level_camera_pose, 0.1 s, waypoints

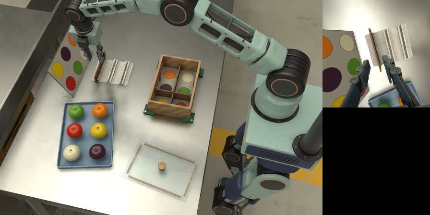R -253 1057 928, 3 99 14, 98 0 -19, 34. Base. Camera 1174, 0 84 55, 100 0 0
R437764482503599514598500481034 B500500500

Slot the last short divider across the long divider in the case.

R437779483503599515598500481034 B500501500
